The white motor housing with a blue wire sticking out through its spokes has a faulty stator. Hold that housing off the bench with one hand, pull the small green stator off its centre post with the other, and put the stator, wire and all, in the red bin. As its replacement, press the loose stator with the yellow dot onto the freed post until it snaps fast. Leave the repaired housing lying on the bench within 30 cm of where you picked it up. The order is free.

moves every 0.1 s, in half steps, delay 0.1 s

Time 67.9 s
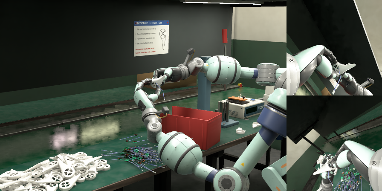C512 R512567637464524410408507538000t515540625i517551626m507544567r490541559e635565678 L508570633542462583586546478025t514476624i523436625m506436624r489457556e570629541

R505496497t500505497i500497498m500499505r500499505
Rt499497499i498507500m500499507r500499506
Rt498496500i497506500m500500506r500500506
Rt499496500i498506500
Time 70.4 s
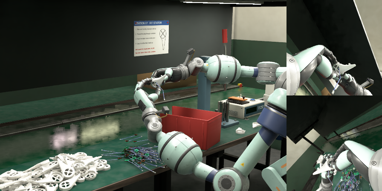C512 R513567638465525410408508538000t517539623i518554625m507545563r490542556e635563678 L508570633541462583586546478025t513475624i523436625m506436624r489457556e570630541

Lt502503500i500490501m501491501r501502508
Lt502508500i500488500m500488501r500501507
Rt500511496i500489495m500500499r500501499 Lt502511501i500489500m500489501r500501506
Rt500505498i499494497 Lt501510500i500495500m500494500r500501504
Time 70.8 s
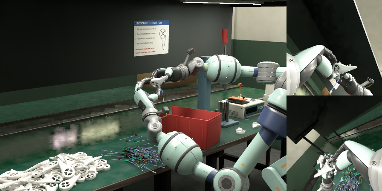C512 R512566637465524410408507538000t515540623i518554625m507545563r490542556e635563678 L508570633541462583586546478034t515477624i524428625m506428625r490459562e570630541

Rt500503499i499496498 Lt500503500m500499500
Lr500500501
Rt501504499
hold
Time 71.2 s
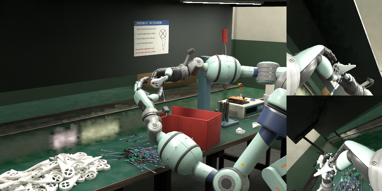C512 R512567637465524410408507538000t515539623i516554624m507545562r490543555e635563678 L508570633542462583586546478046t515484624i524423625m506423625r490460566e570630541

Lt500499500
hold
hold
R505498497496502501500
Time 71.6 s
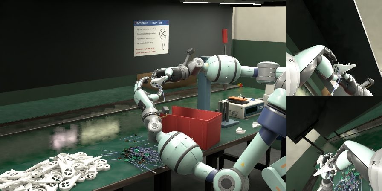C512 R512567637465524410408507538000t515539623i516554624m507545562r490543555e635563678 L508570633542462583586546478046t515484624i524423625m506423625r490460566e570630541

R507498497491504503500
R506500499487506504500 L504500499
R506502499483508503500
R507504497483508503500 L504500499
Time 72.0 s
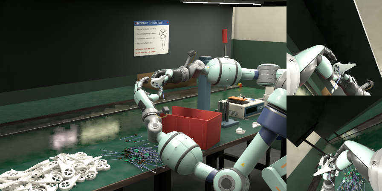C512 R513567638461515409409509541000t515539623i516554624m507545562r490543555e637567679 L508570633542462583586546478046t516483624i524423625m506423625r490460566e570630541

R507502497483508503500 L504500499
R507502495483506505500
R507500497483506505500 L505498497
R507500497487506504500 L505500497
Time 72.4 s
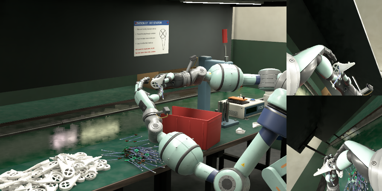C512 R513568638456502410411512544000t515539623i516554624m507545562r490543555e639573680 L509570633542462583586546478046t516483624i524423625m506423625r490460566e570630541

R507498497491504503500
R505498497494502501500 L502498498
hold
hold
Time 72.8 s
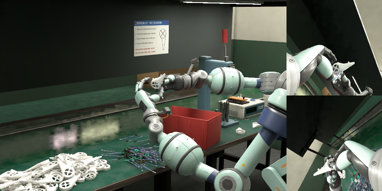C512 R513568638454497411412514545000t515539623i516554624m507545562r490543555e639575679 L509570633542462583586546478046t516483624i524423625m506423625r490460566e570630541

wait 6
L502496500
L504496503
L503496505
L504496503
L504496503
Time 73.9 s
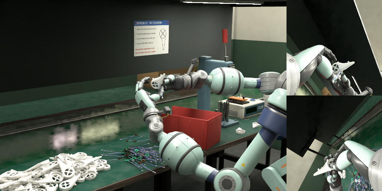C512 R513568638454497411412514545000t515539623i516554624m507545562r490543555e639575679 L509570634542462583586546478046t516484624i524423625m506423625r490460566e570630542

hold
hold
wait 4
Lt499497500i500503500m500503500
Lt499495500i500505500m500505500
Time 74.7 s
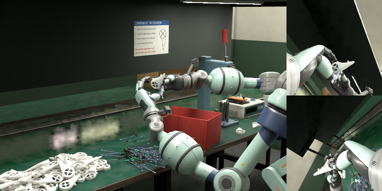C512 R513568638454497411412514545000t515539623i516554624m507545562r490543555e639575679 L509570635542462583586546478045t515483624i524423625m506424625r490460566e570630542

Lt499500500i500505500m500505500
Lt500501500i500505500m500505500
Li500505500m500505500
Li500505500m500505500
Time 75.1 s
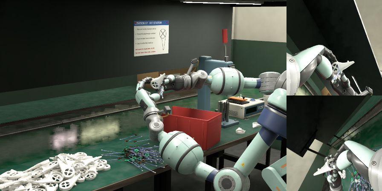C512 R513568638454497411412514545000t515539623i516554624m507545562r490543555e639575679 L509570635542462583586546478038t515483624i524430625m506430625r490460566e570630542

Li500505500m500505500
Lt500497500i500501500m500501500
Lt501491499i500502499m500502499r500500498
Lt501486498i499504499m500504498r500500497
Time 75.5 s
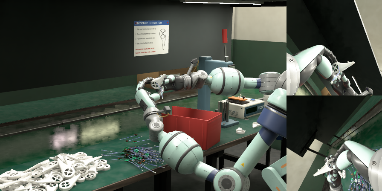C512 R513568638454497411412514545000t515539623i517554624m507545562r490543555e639575679 L509570635542462583586546478036t515483624i524432626m506432626r490460566e570630542

Lt501486498i499506499m500506498
Lt501486498i499507499m500507498r500500497
Li499508498m500508497r500500497
Lt501487498i500507498m500507498
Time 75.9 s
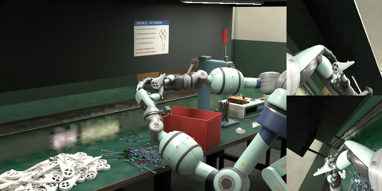C512 R513568638454497411412514545000t515539623i517554624m507545562r490543555e639575679 L509570635542462583586546478034t515481624i523432626m506432625r490460562e570630542

Lr500500497
hold
hold
Lt501484497i499508498m499508497r500499498
Lt501483497r500499498
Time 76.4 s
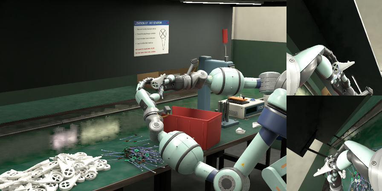C512 R513568638454497411412514545000t515539623i517554624m507545562r490543555e639575679 L509570635542462583586546478034t515482624i524433625m506433625r490459558e570630542

Lr500499498
Lr500499498
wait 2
R505496495
R503496492
R503498492
R504498490
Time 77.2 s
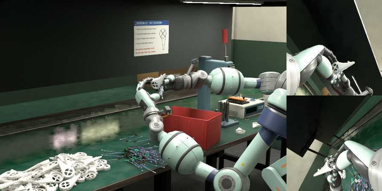C512 R513568638454497411412514545000t515539623i517554624m507545562r490543555e639575679 L509570635541462583586546478034t515481624i524433625m506433625r490458556e570630542

Rt501506498i501494498
Rt500508497i501493497 Lt502481496i498509498m500509497r500499500
Rt501510497i502491497 Lt502479496m500510497
Rt501512496i502489496 Lt503477495i498511497m500511496
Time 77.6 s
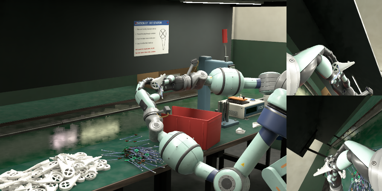C512 R513568637454497411412514545000t516539623i517554624m507545562r490543555e639575679 L509570635541462583586546478034t515481624i524433625m506433625r490457556e570630542

Rt502517493i503484493m500500501 Lt503476494
Rt502526487i504476487r500500501
Rt503527487i505475486
Rt502527486
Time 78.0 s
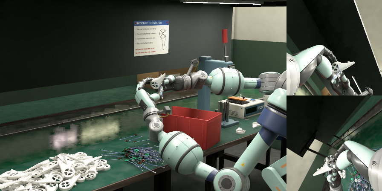C512 R513568637454497411412514545000t516539623i517554624m507545563r490543556e639575679 L509570635541462583586546478033t515481624i524433625m506433625r490457556e570630542

R503496492502500500500
Rm500500499r500500499
hold
R505496495t503528486i505474485
R507494497
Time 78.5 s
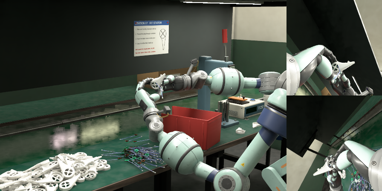C512 R513568637454497411412514545000t516539623i517554624m507545562r490543556e639575679 L509570635541462583586546478033t515481624i524433625m506433625r490457556e570630542

R507494497i506473484
R506492499t503528485 Lt502479495m500510496
R506492499 Lt502476495m500511496
R506494499t502522490i504479490 Lt502480496i499510497m500510497
